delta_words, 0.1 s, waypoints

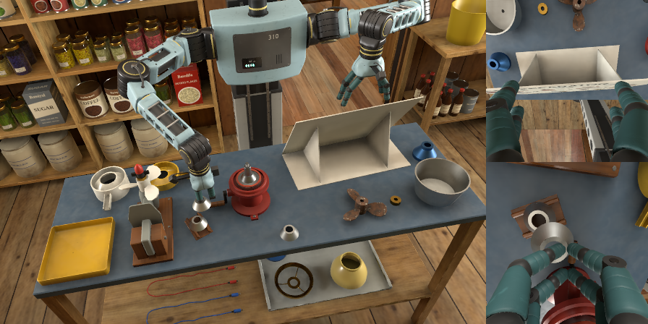R -184 858 774, -3 99 16, -23 -16 96, 1, tips 18 -9 131, 19 8 131, -19 6 130, -19 -5 130. L 314 652 953, 0 100 0, -99 0 -14, 112, tips 19 66 131, 19 -66 131, -19 -66 131, -19 66 131. Base. Camera 1783, -5 68 73, 100 8 0

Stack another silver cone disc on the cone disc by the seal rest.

R left 21 down 26 near 26 ccw 1 close 1t500508496i500490496m500490495r500510495 L right 0 tipaway 0 B501499500
